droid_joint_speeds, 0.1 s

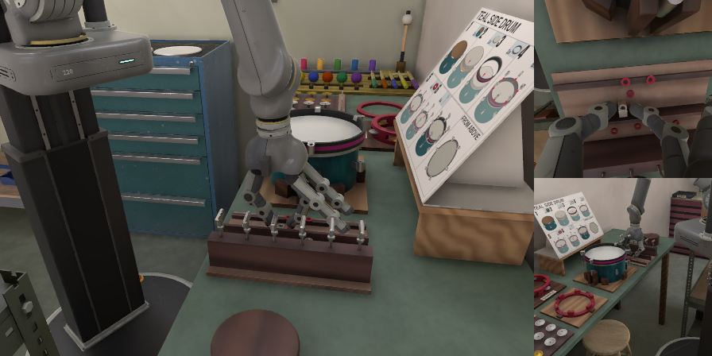R joints -18 49 -1 112 0 18 -15, 541 151 40, 6 3 -100, 91 40 7, 21, tips 0 -23 176, 30 125 157, 0 21 178, -30 125 157. Torso joints 891. Base. Camera 954 -342 468, -59 65 -47, 75 66 -2

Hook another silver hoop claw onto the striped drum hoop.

[0.00, 0.08, 0.01, -0.02, 0.02, -0.07, 0.02, 0.87, 0.000, 0.000, 0.000, 0.000, 0.000, 0.000, 0.000, 0.000, 0.000, 0.000, 0.000, 0.000, 0.000, 0.000, 0.000, 0.00]
